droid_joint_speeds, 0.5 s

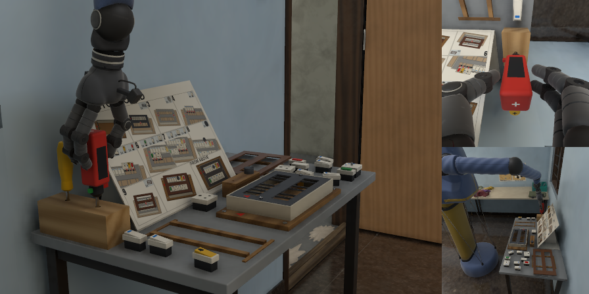R joints 89 7 -110 75 -66 -10 76, 896 92 184, 24 -2 -97, 11 99 1, 53, tips 0 -38 176, 15 37 179, -15 37 178. Torso joints 816. Camera 136 995 467, 46 -86 -23, -88 -47 -2

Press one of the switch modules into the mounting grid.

[0.19, 0.05, 0.09, 0.20, -0.17, 0.12, 0.13, 0.65, 0.000, 0.000, 0.000, 0.000, 0.000, 0.000, 0.000, 0.000, 0.000, -0.003]
